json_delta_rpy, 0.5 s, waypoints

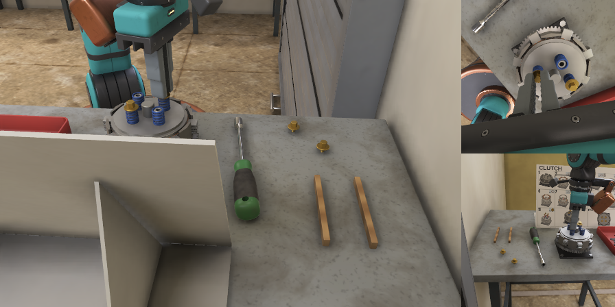R 543 203 113, 0 0 -100, 93 -37 0, 9. Camera 1064 284 391, -79 2 -61, 3 100 0

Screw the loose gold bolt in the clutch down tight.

{"arm": {"position": {"x": 0.8, "y": 0.5, "z": -0.2}, "rotation": {"roll": -0.1, "pitch": 0.1, "yaw": -11.2}, "grip": 0.00}}
